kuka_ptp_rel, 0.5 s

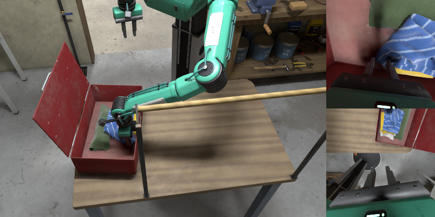R joints 111 19 -104 131 -79 73 53, 353 -21 364, 1 -1 -100, 82 -58 1, 30. L joints 69 26 -104 76 74 -67 2, 611 160 30, -2 7 -100, -82 -57 -3, 34. Torso joints 809. Base. Camera 1088 704 1091, -51 -38 -77, -60 80 0

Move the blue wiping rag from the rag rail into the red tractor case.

R: PTP_REL {A1 -0.05, A2 0.06, A3 -0.03, A4 -0.14, A5 0.02, A6 0.02, A7 -0.21}
L: PTP_REL {A1 -1.12, A2 -0.75, A3 0.01, A4 -1.88, A5 -0.31, A6 0.86, A7 -0.76}
